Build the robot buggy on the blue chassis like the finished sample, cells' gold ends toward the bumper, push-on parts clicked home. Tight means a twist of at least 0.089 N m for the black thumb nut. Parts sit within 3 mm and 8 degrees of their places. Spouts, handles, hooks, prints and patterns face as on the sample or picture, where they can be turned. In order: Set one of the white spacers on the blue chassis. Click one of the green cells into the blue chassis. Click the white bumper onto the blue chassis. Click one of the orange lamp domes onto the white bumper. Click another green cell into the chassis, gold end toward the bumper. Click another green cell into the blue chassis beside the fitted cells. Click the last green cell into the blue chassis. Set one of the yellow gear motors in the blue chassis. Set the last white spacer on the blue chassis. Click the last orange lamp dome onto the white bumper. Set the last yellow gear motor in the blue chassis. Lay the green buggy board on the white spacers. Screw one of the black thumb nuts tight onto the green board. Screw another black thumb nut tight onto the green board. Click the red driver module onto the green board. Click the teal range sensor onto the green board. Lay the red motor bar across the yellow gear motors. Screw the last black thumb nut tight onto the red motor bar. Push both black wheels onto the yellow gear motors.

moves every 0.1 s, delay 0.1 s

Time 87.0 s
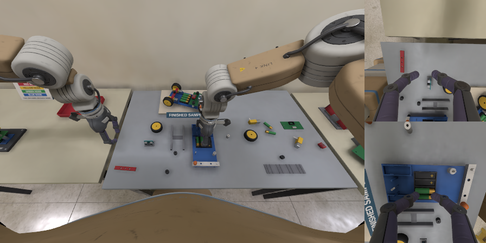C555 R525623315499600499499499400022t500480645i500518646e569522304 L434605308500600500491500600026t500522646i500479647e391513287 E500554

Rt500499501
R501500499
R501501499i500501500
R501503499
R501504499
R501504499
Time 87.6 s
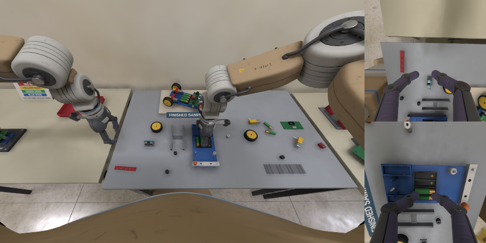C555 R525624315499600499499499400025t500479646i500520647e569523304 L434605308500600500491500600026t500522646i500479647e391513287 E500554

R501504499
R501504499
R501506499
R501507499
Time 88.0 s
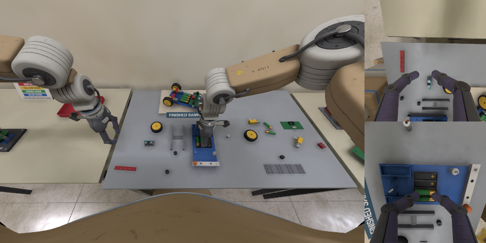C555 R525626316499600499499499400025t500479646i500521646e568525304 L434605309500600500491500600026t500522646i500479647e391513287 E500554

R502507498t500499500
R501499499
Ri500499501
R501499499
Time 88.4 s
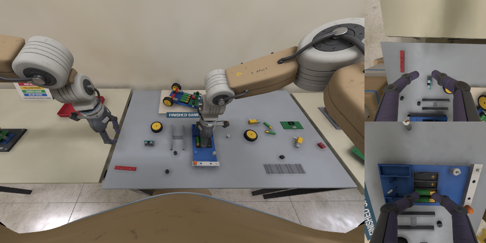C555 R525626316499600499499499400025t500479646i500521646e568525304 L434605309500600500491500600026t500522646i500479647e391513287 E500554

hold
hold
hold
R502499498t500499500i500502500
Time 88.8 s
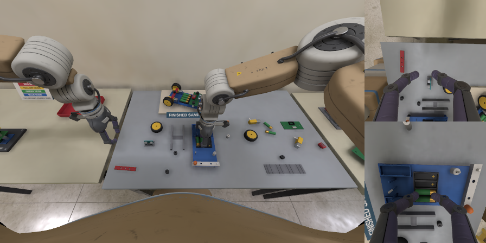C555 R525626316499600499499499400025t500479646i500520647e568525304 L434605308500600500491500600026t500522646i500479647e391513287 E500554

Rt500498500i500503500
R502496498i500504500
R503489499i500504500
R508482500500501500500t500495500i500507500
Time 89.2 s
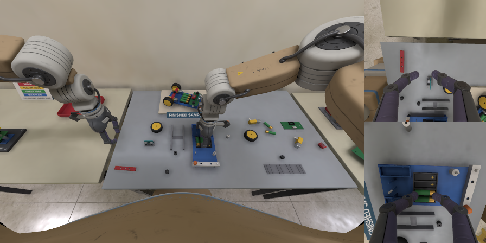C555 R525625315500600499499499400029t500477646i500522647e569524304 L434605308500600500491500600026t500522646i500479647e391513287 E500554

R523483503500505500500t500485500i500514500
R540487506500511500500
R550494508500522500500
R553500508500531500500t500497500
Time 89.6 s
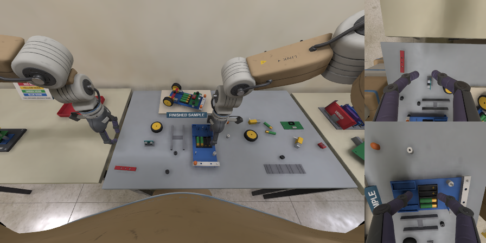C555 R538619318499600500486499401054t500464646i500535647e579520303 L434605308500600500491500600026t500522646i500479647e391513287 E500554

R555502508500536500500
R554503508500536499500e539504488
R555504507499537499500e537504486
R555503508500537499500e533506485
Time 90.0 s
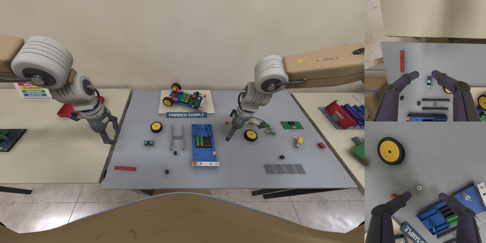C555 R561621322499600500437499422058t500462646i500537646e598521299 L434605308500600500491500600026t500522646i500479647e391513287 E500554

R554503508500536499500e531506484
R553503508500535500500e527506484
R553503508501536499500
R554503508501537499500
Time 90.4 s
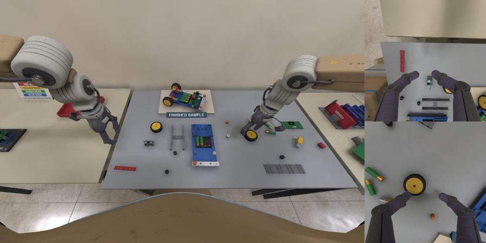C555 R585622326499600500405499467058t500462646i500537646e613524291 L434605308500600500491500600026t500522646i500479647e391513287 E500554

R554503509500536499500
R553503508500534500500
R545504506501524499500
R536505505501514499500
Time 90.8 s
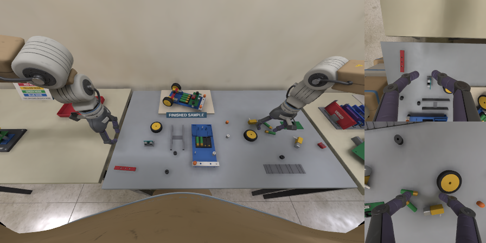C555 R610625331499600500403499522058t500462646i500537646e622528284 L434605308500600500491500600026t500522646i500479647e391513287 E500554

R522508504500506499500
R513510502
R505506500
hold
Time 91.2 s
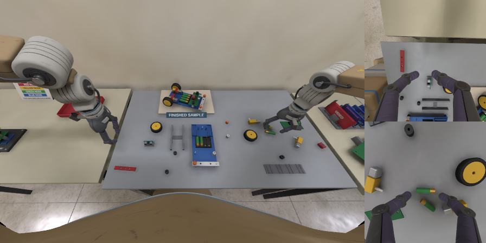C555 R618629332500600499404500528058t500462646i500537646e622531285 L434605308500600500491500600026t500522646i500479647e391513287 E500554

hold
hold
hold
R499499499
R498502499
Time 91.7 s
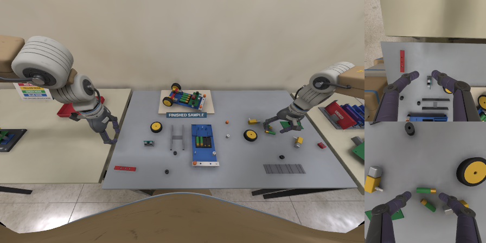C555 R618629332500600500404500528058t500462646i500537646e622531285 L434605308500600500491500600026t500522646i500479647e391513287 E500554

R497506499500501500500
R498510499
R498510499501500500500
R499507499t500505500i500495500
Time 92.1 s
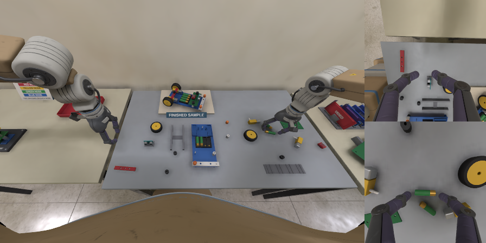C555 R617633332500600500404500528058t500462646i500537646e621533286 L434605308500600500491500600026t500522646i500479647e391513287 E500554

R500502499
R499500499t500505500i500495500
Rt500505500i500495500
Rt500505500i500495500
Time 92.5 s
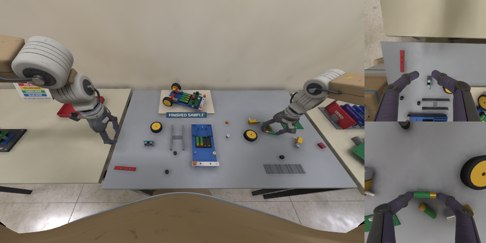C555 R617635333500600500404500528048t500467646i500532647e621535286 L434605308500600500491500600026t500522646i500479647e391513287 E500554

Rt500502500i500499500
Rt500505498i500491498
Rt500511497i500482496
Rt500516495i500476492
Ri500477493
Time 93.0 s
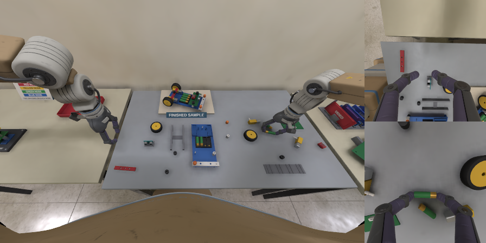C555 R617635333500600500404500528044t500470646i500530646e621535286 L434605308500600500491500600026t500522646i500479647e391513287 E500554

Rt500517496i500477493
hold
hold
hold
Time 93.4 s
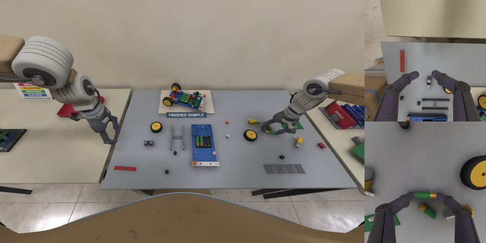C555 R617635332500600500404500528043t500470646i500529646e621535286 L434605308500600500491500600026t500522646i500479647e391513287 E500554

R499493498
R496485498
R486480496500497500500
R470480493500492500500
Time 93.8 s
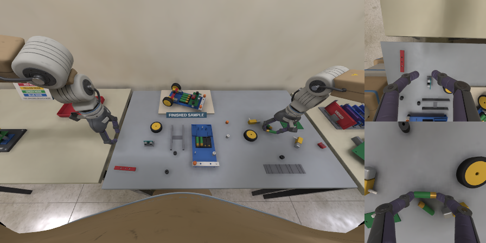C555 R616631332500600501404500528043t500470646i500529646e622533285 L434605308500600500491500600026t500522646i500479647e391513287 E500554

R457483491500483500500
R450489490499472500500
R448493490499465500500
R447494490500463500500
